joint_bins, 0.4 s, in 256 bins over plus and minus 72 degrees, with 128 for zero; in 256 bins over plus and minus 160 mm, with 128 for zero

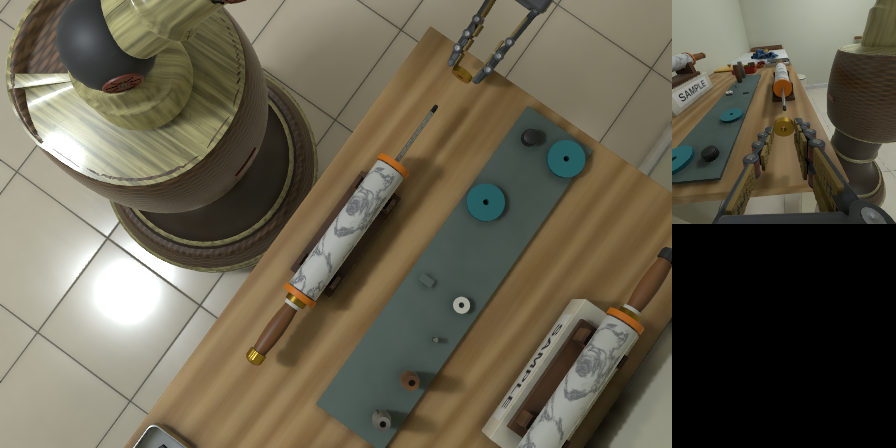R joints -55 53 22 65 -31 102 -18, 428 326 71, -4 -93 -37, -100 6 -4, 32. Torso joints 239. Base. Camera 467 -99 1352, -6 7 -100, 83 56 -1

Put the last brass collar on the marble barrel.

128 126 130 132 126 126 126 49 128 128 128 128
